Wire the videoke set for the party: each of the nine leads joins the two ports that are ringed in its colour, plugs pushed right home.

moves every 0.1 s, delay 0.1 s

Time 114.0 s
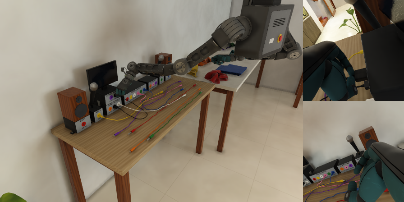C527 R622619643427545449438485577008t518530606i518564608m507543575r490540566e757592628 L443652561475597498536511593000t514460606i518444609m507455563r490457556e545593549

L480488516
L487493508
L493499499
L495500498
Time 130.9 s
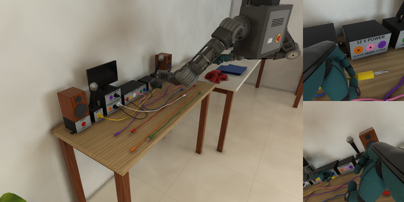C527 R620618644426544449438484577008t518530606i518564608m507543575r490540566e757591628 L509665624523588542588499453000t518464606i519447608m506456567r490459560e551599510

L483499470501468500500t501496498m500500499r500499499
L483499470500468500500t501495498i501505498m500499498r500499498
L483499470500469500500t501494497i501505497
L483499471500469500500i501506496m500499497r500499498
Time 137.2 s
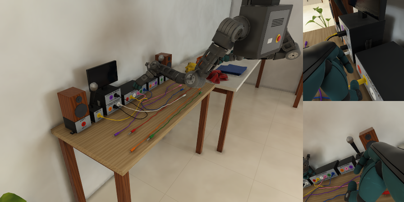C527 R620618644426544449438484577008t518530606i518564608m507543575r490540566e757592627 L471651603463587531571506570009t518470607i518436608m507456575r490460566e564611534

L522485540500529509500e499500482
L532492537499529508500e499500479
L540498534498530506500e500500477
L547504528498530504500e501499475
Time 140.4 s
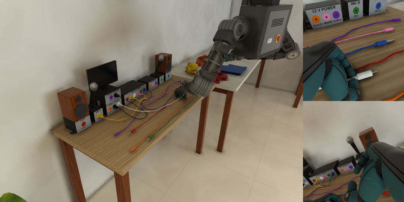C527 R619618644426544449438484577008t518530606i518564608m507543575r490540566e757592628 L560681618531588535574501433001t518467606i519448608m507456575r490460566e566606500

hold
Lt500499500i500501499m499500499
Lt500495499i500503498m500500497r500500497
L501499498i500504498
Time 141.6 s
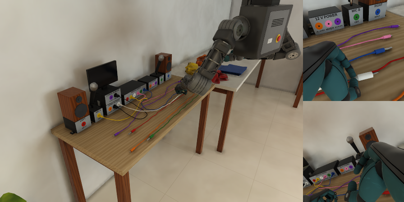C527 R620618644426544449438484577008t518530606i518564608m507543575r490540566e757592627 L560673618531588535574500433000t517465607i519449608m507456567r490459559e562603498

hold
L499488500
L497478499500499499500
L488480496500493499500
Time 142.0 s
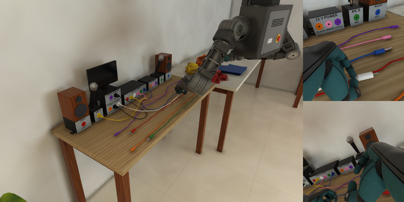C527 R620618644426544449438484577008t518530606i518564608m507543575r490540566e757592627 L560670618531588535574500433000t517465607i520449608m507456567r490458560e560601496

L479489492500485499500
L470495488500477499500
L462497486500472498500
L458498485501470498500t500496498i500505497e523511497
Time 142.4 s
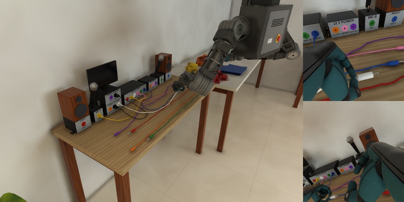C527 R620618644426544449438484577008t518530606i518564608m507543575r490540566e757592628 L550665614524588542588498453000t517465607i520449608m507456567r490458560e568603493

L457499484500470498500m500500499r500500499
L457499484500470499500t500495498i501506496m500500498r500499498
L458498486500470499500t501494497m500500498
L458498486500469498500i502507495m500499498r500499498e516515519
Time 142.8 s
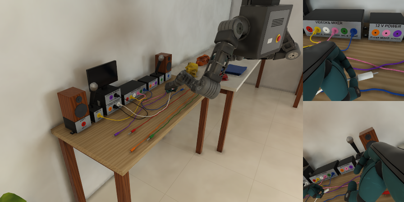C527 R620618644426544449438484577008t518530606i518564608m507543575r490540566e757592627 L531664607506587549600496496000t517465607i519449608m507456566r490458558e576609496

L457498486500469498500t501493497i502508495m500499498r499499498e511514523
L457498487500470499500e508513528
L458498487500470499500e505512532
L458498487500470498500m500500499e500510535
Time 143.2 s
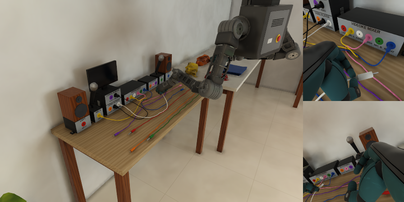C527 R620618644426544449438484577008t518530606i518564608m507543575r490540566e757592627 L512663601486587548592493540000t517465607i519450608m507455563r489457556e580614507

L458498487500470498500e495507538
L460498488499470498500e492504540
L463499490499472498500e489501540
L468503495500478499500
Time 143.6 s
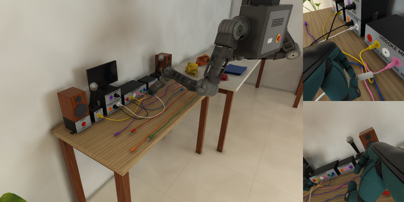C527 R620618644426544449438484577008t518530606i518564608m507543575r490540566e757592627 L494663595470588538565490575000t517465607i519450608m507455563r489457556e576616523

L472508499500485500500
L476514504499492500500i502507495
L479518509t501496498i501505497
L483519511500500500500m500501502r501501501
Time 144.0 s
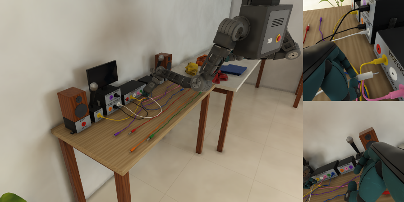C527 R620618644426544449438484577008t518530606i518564608m507543575r490540566e757592627 L482667595464588531550490586000t517465607i519450608m507455563r489457556e570614535

L488516509
L493509504t500495497i501506496
L498503501t500495498
Lt500496498i501505497
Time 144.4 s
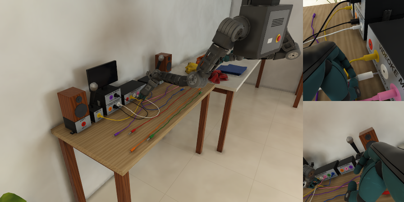C527 R620618644426544449438484577008t518530606i518564608m507543575r490540566e757592627 L477673598465588531550489586000t517465607i519450608m507456564r490458557e568612539

Lm500500501r500500501
L499500501m500500502r500500502
L495500503500501499500
L491499505499502499500
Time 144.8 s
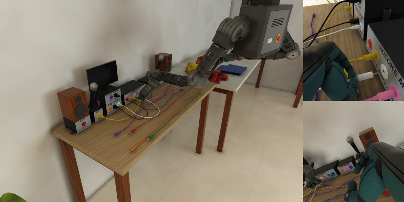C527 R620618644426544449438484577008t518530606i518564608m507543575r490540566e757592628 L477673598465588531550489586000t517466607i519450608m507456566r490458558e567612540

L490499505499502499500
L492500505
L496500503
Lt501496498r500501500
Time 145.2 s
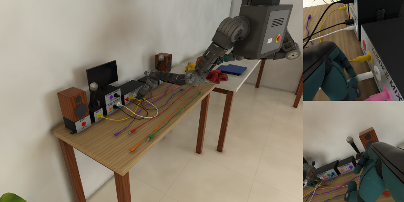C527 R620618644426544449438484577008t518530606i518564608m507543575r490540566e757592628 L474673600467589531552490585000t517465607i519450608m507456566r490458559e565610542

Lt501495498
Li501506496m500500499r500500499
L497498502t502493497i502507495m500499498r500499498
L493496506t502492496i502509494
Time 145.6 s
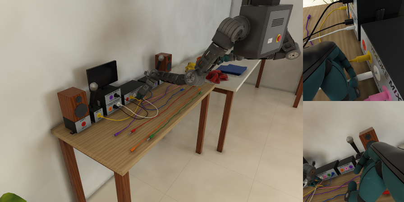C527 R620618644426544449438484577008t518530606i518564608m507543575r490540566e757592628 L474673600467589531552490585000t516465607i519450608m507456566r490458559e565610542

L488493510t502491496m500499498r500499498
L484490513
L483487515
L483487515
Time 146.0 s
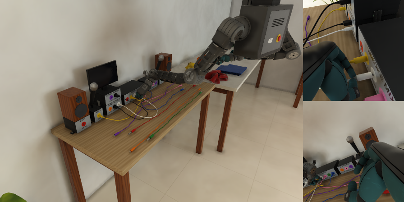C527 R621619643426544449438485577008t518530606i518564608m507543575r490540566e757592628 L471672601467590530551490585000t516465607i519449608m507455563r490457556e562608546

L487489512
L492494507
L497499503
L498500502
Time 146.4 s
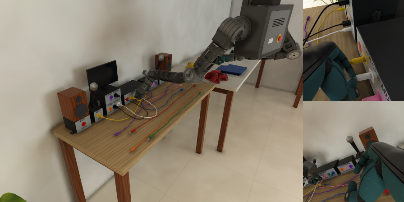C527 R620618643426544449438485577008t518530606i518564608m507543575r490540566e757592627 L471672601467589531551490585000t516465607i519449608m507455563r490457556e563609545

hold
hold
L499499502m500500499
L500499502t502494497i501504496m500501502r500501502
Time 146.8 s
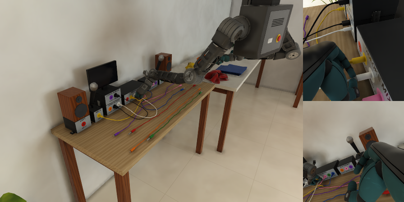C527 R620618644426544449438485577008t518530606i518564608m507543575r490540566e757592628 L471672601467589531552490585000t516465607i519449608m507455563r490457556e563609545

L500499501t502500499i500495499m499500504r500502506
L501497500t502504501i499488499m499503508r500502506
L504488497t501505500i498488500m500501508r500501506
L508478495r500501505e503505484
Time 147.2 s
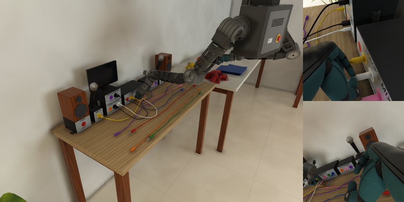C527 R620618644426544449438484577008t518530606i518564608m507543575r490540566e757592628 L471671601466589531552490585002t518467607i519442607m506457569r490459562e564610543

L511469495500503501500m500499503
L510465499500506503500m500500502
L504465512501514507500
L497468526501522510500
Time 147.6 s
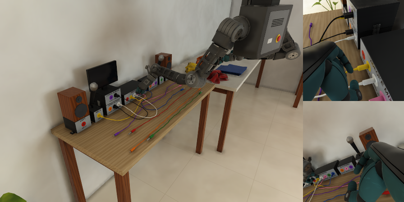C527 R620618644426544449438484577008t518530606i518564608m507543575r490540566e757592627 L476658601466588534558491581008t517470606i518436608m506457574r490460566e566612535

L498472533501527511500
L503476533501529510500
L512482530500529509500e491495479
L519487527499529508500
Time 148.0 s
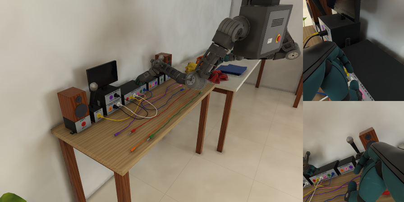C527 R620618644426544449438484577008t518530606i518564608m507543575r490540566e757592628 L476646615469582548585502552008t517470606i518436608m507457574r490460566e563611528

L526493523498530506500
L532499518497530505500
L539507510496530503500e491490468
L544513502495529501500e489486464
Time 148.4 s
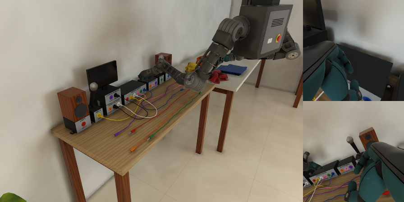C527 R620618644426544449438484577008t518530606i518564608m507543575r490540566e757592628 L488644624484582555599511511008t517470606i518436608m507457574r490460566e560608516

L548518492495529499500
L550521484494528497500
L548523476494524495500
L542521474494520494500
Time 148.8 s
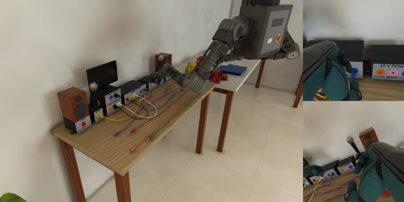C527 R620618644426544449438484577008t518530606i518564608m507543575r490540566e757592628 L510652620508587549595509470008t517470606i518436608m507457574r490460566e556600500

L532516477496514494500
L521510484497509496500e490482486
L511506492498505498500e492489493
Le496496498
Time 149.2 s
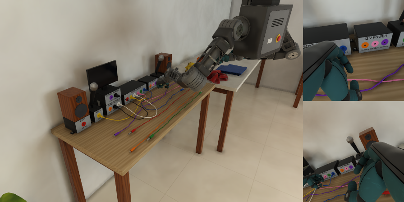C527 R620618644426544449438484577008t518530606i518564608m507543575r490540566e757592628 L523658612522588541588501452008t517470606i518436608m507457574r490460566e553593493

L500500500500500499500
hold
hold
hold
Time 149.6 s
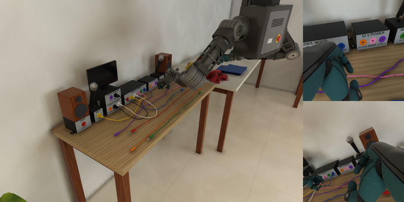C527 R620618644426544449438484577008t518530606i518564608m507543575r490540566e757592627 L524658611523588541588500452008t517470606i518436608m507457574r490460566e552593493

hold
B501497495
B504486482
B508472464
B512460449
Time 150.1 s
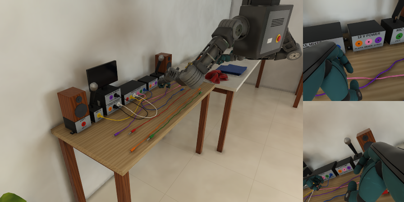C527 R627618650424544453442485580008t518530606i518564608m507543575r490540566e764592627 L529658622525588540585500447008t517470606i518436608m507457574r490460566e552592503

B516454440
B518454440
B517461449
B513473464
